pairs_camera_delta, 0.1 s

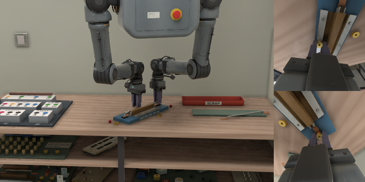R 119 54 2287, 0 96 26, -44 -24 87, 21. L -2 77 2208, 1 96 26, 72 18 -67, 21. Base. Camera 713, -1 -96 -27

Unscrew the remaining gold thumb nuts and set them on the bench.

R: position x=+1 y=-2 z=+0 rotation rx=+0.3 ry=-26.6 rz=-7.4 grip=-20 | L: position x=+1 y=-2 z=+1 rotation rx=+0.3 ry=-26.9 rz=-7.5 grip=-20 | base forward=+0 left=+0 turn_left=+0.0
